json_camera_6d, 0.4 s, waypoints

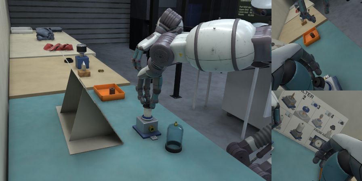R 52 -109 1178, -4 94 34, -95 7 -31, 47, tips 22 25 153, 34 92 155, 9 91 155. L 51 41 950, -3 94 34, 48 31 -82, 31, tips 21 -32 154, 34 -84 155, 9 -84 154. Camera 1293, 4 -94 -34
{"right": {"position": [0.052, -0.109, 1.178], "rotation": [0.316, 0.338, -0.887, -0.948, 0.069, -0.311], "gripper": 0.047, "thumb": [0.022, 0.025, 0.153], "index": [0.034, 0.092, 0.155], "middle": [0.009, 0.091, 0.155]}, "left": {"position": [0.051, 0.041, 0.950], "rotation": [0.875, -0.142, 0.463, 0.484, 0.307, -0.820], "gripper": 0.031, "thumb": [0.021, -0.032, 0.154], "index": [0.034, -0.084, 0.155], "middle": [0.009, -0.084, 0.154]}}

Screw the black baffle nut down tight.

{"right": {"position": [0.052, -0.109, 1.178], "rotation": [0.306, 0.336, -0.891, -0.951, 0.066, -0.302], "gripper": 0.047, "thumb": [0.022, 0.024, 0.153], "index": [0.034, 0.092, 0.155], "middle": [0.010, 0.091, 0.154]}, "left": {"position": [0.050, 0.042, 0.950], "rotation": [0.526, -0.272, 0.806, 0.850, 0.212, -0.482], "gripper": 0.032, "thumb": [0.021, -0.032, 0.154], "index": [0.034, -0.084, 0.155], "middle": [0.009, -0.084, 0.154]}}
